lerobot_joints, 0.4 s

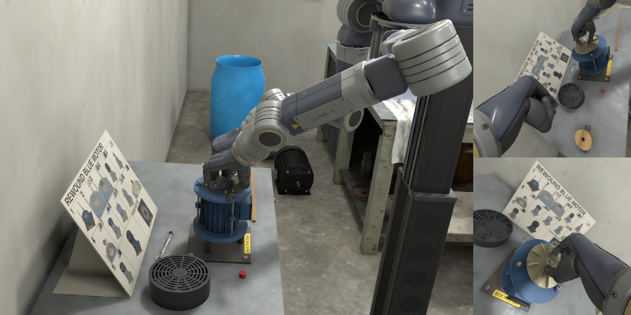R joints -13 3 -29 99 -25 -70 41, 425 -5 223, 7 0 -100, 100 4 7, 6, tips 16 33 124, 15 64 125, 7 45 63, -10 43 56, -22 42 51. L joints 80 99 -123 106 123 -24 -47, 408 294 324, 0 0 -100, -71 71 -1, 0, tips 21 -44 80, 17 -48 125, 6 -44 74, -10 -40 66, -22 -39 59. Torso joints 820. Base. Camera 406 1308 898, -1 -90 -43, -100 -2 5
{"right_j1.pos": -13.0, "right_j2.pos": 3.3, "right_j3.pos": -28.7, "right_j4.pos": 99.1, "right_j5.pos": -25.0, "right_j6.pos": -70.3, "right_j7.pos": 41.2, "right_grip.pos": 6, "right_thumb_x.pos": 15.9, "right_thumb_y.pos": 33.3, "right_thumb_z.pos": 123.6, "right_index_x.pos": 15.3, "right_index_y.pos": 63.8, "right_index_z.pos": 124.9, "right_middle_x.pos": 6.7, "right_middle_y.pos": 45.1, "right_middle_z.pos": 63.1, "right_ring_x.pos": -10.4, "right_ring_y.pos": 43.4, "right_ring_z.pos": 55.6, "right_little_x.pos": -22.1, "right_little_y.pos": 42.1, "right_little_z.pos": 50.8, "left_j1.pos": 79.6, "left_j2.pos": 99.2, "left_j3.pos": -122.8, "left_j4.pos": 106.2, "left_j5.pos": 122.7, "left_j6.pos": -24.0, "left_j7.pos": -47.4, "left_grip.pos": 0, "left_thumb_x.pos": 21.3, "left_thumb_y.pos": -44.3, "left_thumb_z.pos": 80.4, "left_index_x.pos": 17.5, "left_index_y.pos": -48.1, "left_index_z.pos": 124.7, "left_middle_x.pos": 6.3, "left_middle_y.pos": -43.9, "left_middle_z.pos": 74.4, "left_ring_x.pos": -9.8, "left_ring_y.pos": -40.3, "left_ring_z.pos": 66.5, "left_little_x.pos": -21.8, "left_little_y.pos": -38.7, "left_little_z.pos": 59.3, "t1.pos": 820.3, "forward.pos": 0.0, "left.pos": 0.0, "turn_left.pos": 0.0}

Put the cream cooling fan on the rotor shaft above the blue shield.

{"right_j1.pos": -13.0, "right_j2.pos": 3.3, "right_j3.pos": -28.6, "right_j4.pos": 98.8, "right_j5.pos": -25.0, "right_j6.pos": -70.1, "right_j7.pos": 41.2, "right_grip.pos": 10, "right_thumb_x.pos": 15.7, "right_thumb_y.pos": 29.7, "right_thumb_z.pos": 123.6, "right_index_x.pos": 15.1, "right_index_y.pos": 67.3, "right_index_z.pos": 125.0, "right_middle_x.pos": 6.7, "right_middle_y.pos": 45.2, "right_middle_z.pos": 63.1, "right_ring_x.pos": -10.7, "right_ring_y.pos": 43.7, "right_ring_z.pos": 55.3, "right_little_x.pos": -21.5, "right_little_y.pos": 41.7, "right_little_z.pos": 50.8, "left_j1.pos": 79.5, "left_j2.pos": 99.2, "left_j3.pos": -122.8, "left_j4.pos": 106.1, "left_j5.pos": 122.8, "left_j6.pos": -24.1, "left_j7.pos": -47.4, "left_grip.pos": 0, "left_thumb_x.pos": 21.3, "left_thumb_y.pos": -44.2, "left_thumb_z.pos": 80.6, "left_index_x.pos": 17.5, "left_index_y.pos": -48.3, "left_index_z.pos": 124.9, "left_middle_x.pos": 6.2, "left_middle_y.pos": -43.6, "left_middle_z.pos": 74.6, "left_ring_x.pos": -9.9, "left_ring_y.pos": -40.0, "left_ring_z.pos": 67.0, "left_little_x.pos": -21.8, "left_little_y.pos": -38.7, "left_little_z.pos": 60.0, "t1.pos": 820.1, "forward.pos": 0.0, "left.pos": 0.0, "turn_left.pos": 0.0}
